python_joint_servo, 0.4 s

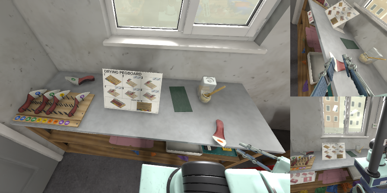R joints 89 66 5 88 41 84 -34, 249 -345 116, 66 65 -38, 62 -18 76, 28. Torso joints 409. Base. Head 6 49. Camera -2 143 762, 66 7 -75, 10 -99 0
arm.servo_j([1.562, 1.150, 0.080, 1.530, 0.716, 1.469, -0.585])
arm.gripper.move(0.028)
torso.move(0.409)
base.move(0.000, 0.000, 0.000)
head.move(0.101, 0.852)

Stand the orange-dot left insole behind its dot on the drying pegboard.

arm.servo_j([1.545, 1.231, 0.089, 1.519, 0.729, 1.406, -0.621])
arm.gripper.move(0.025)
head.move(0.098, 0.850)
